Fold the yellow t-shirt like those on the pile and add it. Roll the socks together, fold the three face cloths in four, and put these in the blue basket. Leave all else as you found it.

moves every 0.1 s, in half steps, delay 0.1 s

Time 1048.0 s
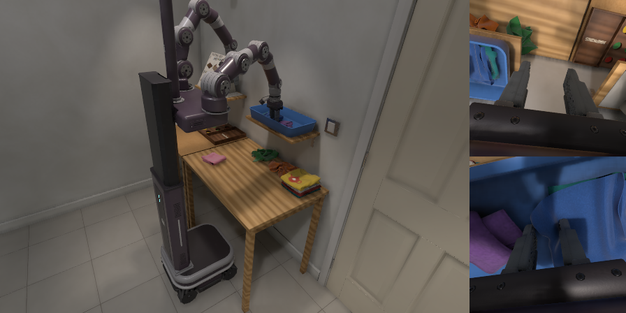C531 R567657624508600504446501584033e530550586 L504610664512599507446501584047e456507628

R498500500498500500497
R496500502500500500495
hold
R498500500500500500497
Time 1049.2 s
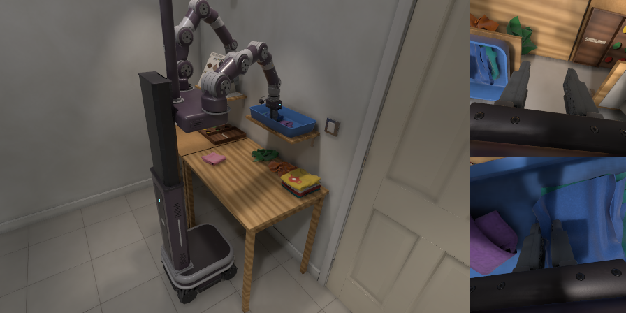C531 R565658626508600504446501584015e529551587 L504610664512599507446501584047e456507628

R496500500
R498500500500500500497
R496500502
R496500500500502500495
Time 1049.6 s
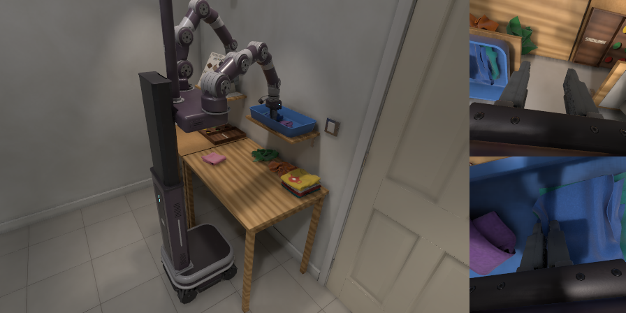C531 R565658627508600503446501584009e529551587 L504610664512599507446501584047e456507628

R498500498500502500495
hold
hold
hold
R500498498500500500490
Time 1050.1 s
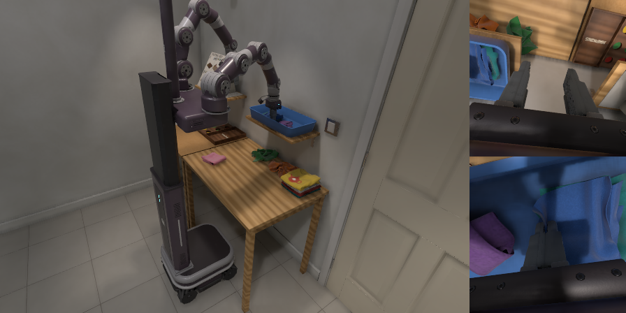C531 R565658627508600503446501584004e529551587 L504610664512599507446501584047e456507628

hold
R498500498
hold
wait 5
R500490498
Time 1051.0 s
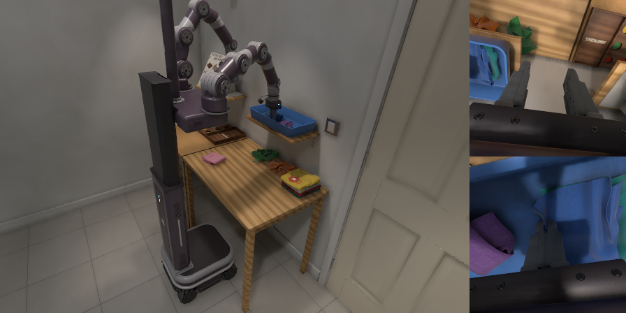C531 R565658627508600503446501584003e529551587 L504610664512599507446501584047e456507628

R500480500502500498500
R498464504504500498500
R497450506504500498500
R495442509
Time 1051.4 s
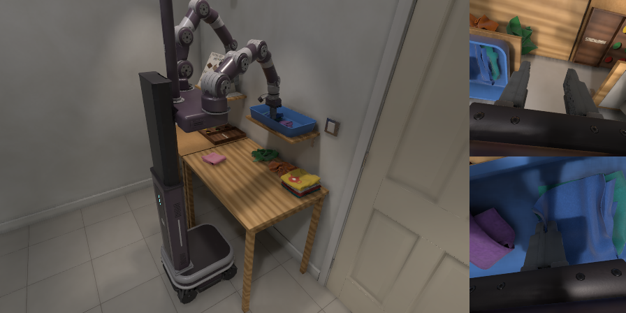C531 R565654628509600505446501584003e528548586 L504610664512599507446501584047e456507628

R493444511502500500500
R493446513
R493446515502498498500
R493446513
